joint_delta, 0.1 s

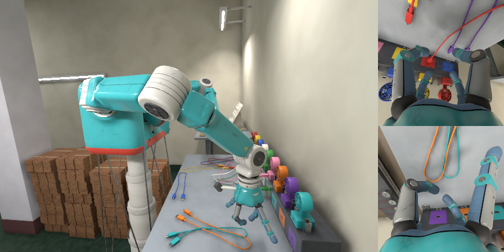R joints 84 48 -114 79 105 -50 -1, 509 -292 61, -1 0 -100, 75 66 0, 13, tips 0 -13 111, 90 0 114, 0 13 111, -92 0 112. L joints 82 62 -110 118 45 -63 79, 456 308 104, 43 19 -88, -89 27 -37, 58, tips 0 36 123, 36 0 123, 0 -36 123, -36 0 123. Torso joints 518. Base. Camera 466 -827 465, -22 96 -19, 97 22 -5

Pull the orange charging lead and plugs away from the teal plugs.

Rt500501500i504500497m500500500r497500497 L521512525499677500472501t500500500i500500500m500499500r500500500 B500500500
